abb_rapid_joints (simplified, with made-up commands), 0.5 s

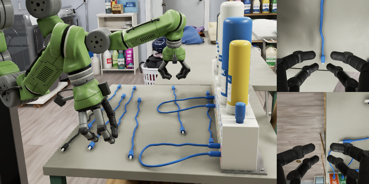R joints 33 -15 73 69 129 149 1, 478 -406 98, 30 0 -95, 0 100 0, 26, tips 18 -21 130, 18 21 130, -18 16 147, -18 -16 147. L joints 0 18 64 29 40 -143 55, 597 268 73, -3 27 -96, -100 -9 0, 26, tips 18 21 131, 18 -21 130, -18 -16 146, -18 16 147. Torso joints 611. Base. Camera 709 -1188 463, -17 94 -29, 98 17 -4
T_ROB_R: MoveAbsJ [33.0,-14.5,73.4,69.4,129.1,149.2,1.2], v10, fine, tool0;
T_ROB_R: g_MoveTo 26.4;
T_ROB_R: Set_thumb [18.4,-21.4,130.4];
T_ROB_R: Set_index [18.4,21.1,130.4];
T_ROB_R: Set_middle [-18.4,16.4,146.8];
T_ROB_R: Set_ring [-18.4,-16.5,146.7];
T_ROB_L: MoveAbsJ [0.3,17.5,63.5,29.0,39.6,-143.3,55.4], v10, fine, tool0;
T_ROB_L: g_MoveTo 26.2;
T_ROB_L: Set_thumb [18.4,21.0,130.7];
T_ROB_L: Set_index [18.4,-21.2,130.5];
T_ROB_L: Set_middle [-18.4,-16.3,146.3];
T_ROB_L: Set_ring [-18.4,16.0,146.6];
Set_torso [610.7];
Set_base [0.0,0.0,0.0];

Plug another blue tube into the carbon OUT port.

T_ROB_R: g_MoveTo 26.3;
T_ROB_R: Set_thumb [18.4,-20.8,130.6];
T_ROB_R: Set_index [18.4,21.4,131.1];
T_ROB_R: Set_middle [-18.4,16.8,146.9];
T_ROB_R: Set_ring [-18.4,-16.4,146.7];
T_ROB_L: MoveAbsJ [0.9,17.7,63.6,28.0,39.6,-143.3,57.3], v20, fine, tool0;
T_ROB_L: g_MoveTo 26.1;
T_ROB_L: Set_thumb [18.4,21.2,131.0];
T_ROB_L: Set_index [18.4,-20.8,130.5];
T_ROB_L: Set_middle [-18.4,-16.2,146.3];
T_ROB_L: Set_ring [-18.4,15.9,146.6];
Set_base [0.1,0.0,0.0];
